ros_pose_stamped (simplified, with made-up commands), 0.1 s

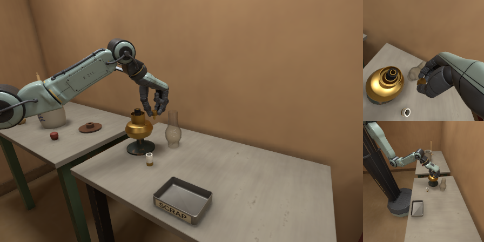R 642 -67 198, -1 0 -100, 100 0 -1, 16, tips 20 38 149, 31 73 150, 8 73 150, -13 51 68. Camera 212 -694 463, 63 68 -38, 73 -68 -1
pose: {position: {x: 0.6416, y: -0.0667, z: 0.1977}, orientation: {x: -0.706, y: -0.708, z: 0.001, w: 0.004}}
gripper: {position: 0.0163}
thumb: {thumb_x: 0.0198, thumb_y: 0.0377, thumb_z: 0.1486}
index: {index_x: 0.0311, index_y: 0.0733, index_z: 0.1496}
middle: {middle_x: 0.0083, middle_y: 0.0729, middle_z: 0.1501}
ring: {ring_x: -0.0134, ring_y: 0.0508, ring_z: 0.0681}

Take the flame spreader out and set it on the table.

pose: {position: {x: 0.6504, y: -0.1020, z: 0.1616}, orientation: {x: -0.707, y: -0.707, z: 0.000, w: 0.000}}
gripper: {position: 0.0011}
thumb: {thumb_x: 0.0207, thumb_y: 0.0500, thumb_z: 0.1451}
index: {index_x: 0.0301, index_y: 0.0663, index_z: 0.1479}
middle: {middle_x: 0.0080, middle_y: 0.0649, middle_z: 0.1470}
ring: {ring_x: -0.0134, ring_y: 0.0507, ring_z: 0.0681}
